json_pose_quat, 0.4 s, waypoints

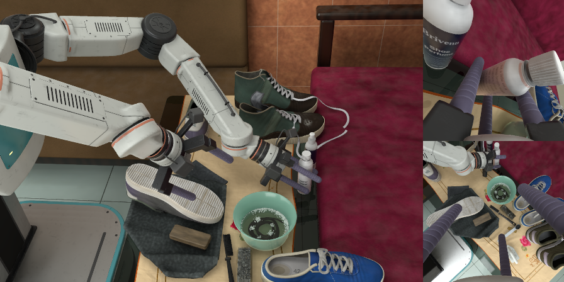R 572 -75 324, 40 44 -81, 90 -2 43, 116. L 831 152 55, 86 -15 -49, 33 -56 76, 53. Camera 736 -828 1090, -13 73 -67, 99 11 -7
{"right": {"position": [0.572, -0.075, 0.324], "rotation": [0.001, -0.642, -0.702, -0.309], "gripper": 0.116}, "left": {"position": [0.831, 0.152, 0.055], "rotation": [0.290, 0.781, 0.368, 0.413], "gripper": 0.053}}

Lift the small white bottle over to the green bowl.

{"right": {"position": [0.577, -0.070, 0.326], "rotation": [0.000, -0.645, -0.706, -0.295], "gripper": 0.078}, "left": {"position": [0.830, 0.151, 0.072], "rotation": [0.291, 0.782, 0.366, 0.413], "gripper": 0.045}}
